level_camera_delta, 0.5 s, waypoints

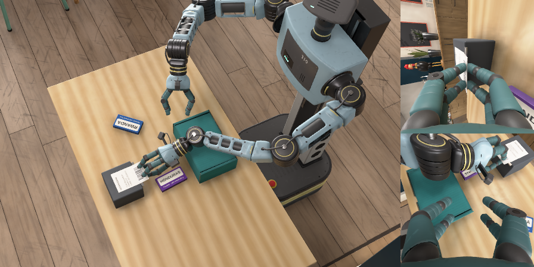R -29 1406 904, 0 79 -62, -100 0 0, 53, tips 19 -34 131, 19 34 131, -19 34 131, -19 -34 131. L -143 1486 702, -83 38 -42, 34 93 17, 0, tips 18 4 131, 19 -8 131, -19 -8 131, -19 5 131. Base. Camera 1567, 3 87 50, 100 -4 0

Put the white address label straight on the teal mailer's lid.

R500500500500500500489t500506500i500495500m500495500r500505500 L496479498500500500500t500491495i500516491m500514493r500486493 B500500500
